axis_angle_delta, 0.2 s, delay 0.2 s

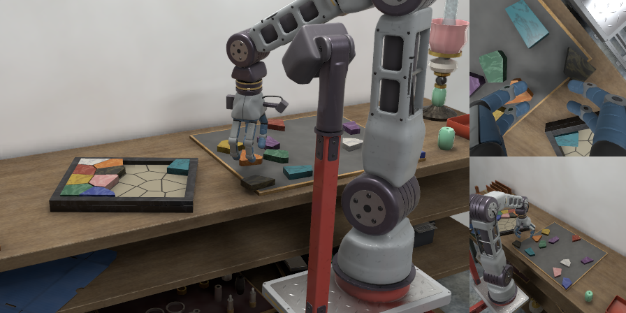R 629 142 69, 4 -4 -100, -71 70 -6, 60, tips 19 -38 140, 18 38 139, -18 39 139, -18 -38 139. Camera -587 785 620, 83 -41 -38, -44 -90 1

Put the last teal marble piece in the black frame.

position: -2.9 -5.6 0.0; rotation: 0.05 0.08 1.00 17.2; gripper: 6.0; thumb: 0.0 0.0 0.0; index: 0.0 0.0 0.0; middle: 0.0 0.0 0.0; ring: 0.0 0.0 0.0
